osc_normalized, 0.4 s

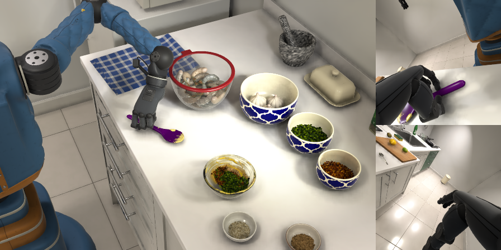R 432 16 268, 0 0 -100, 100 0 0, 96, tips 17 -13 122, 29 106 124, 6 107 125, -18 107 121. L 182 507 -1, 1 0 -100, -65 76 0, 3, tips 18 -31 107, 25 -58 108, 6 -44 72, -13 -40 64. Camera 1191 163 1003, -65 32 -69, 44 90 0

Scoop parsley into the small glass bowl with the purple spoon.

[0.000, 0.000, 0.000, 0.000, 0.000, 0.000, -1.00, 0.000, 0.000, 0.000, 0.000, 0.000, 0.000, 0.000, 0.000, 0.000, 0.000, 0.000, 0.000, 0.000, 0.000, 0.000, 0.000, 0.000, 0.000, 1.00, 0.001, -0.012, 0.002, 0.000, 0.009, 0.002, 0.000, -0.001, -0.026, -0.001, -0.001, -0.026]
